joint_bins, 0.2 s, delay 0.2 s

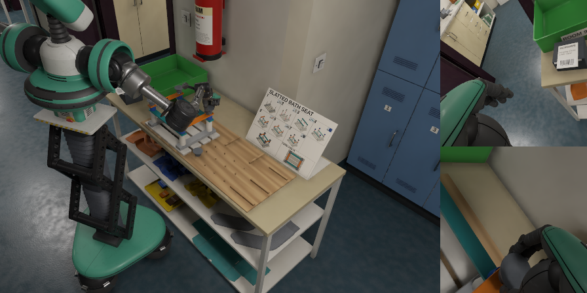R joints -10 59 -5 101 44 -46 21, 438 -414 172, 0 1 -100, 100 -4 0, 27, tips 13 23 124, 23 66 125, 6 65 124, -10 41 57, -22 41 52. L joints 28 121 -54 138 58 -26 54, 329 377 331, 0 0 -100, -100 -1 0, 96, tips 15 12 123, 21 -106 124, 4 -106 125, -13 -107 122, -28 -104 102. Torso joints 421. Base. Camera -978 -984 1220, 72 26 -65, 35 -94 2

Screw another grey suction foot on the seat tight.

151 95 121 122 77 70 189 32 128 128 128 128 128 128 128 128 128 128 129 127 128 128 128 128 128 128 129 128 128 128 255 128 128 128 128 128 128 128 128 128 128 128 128 128 128 128 128 128 128 128
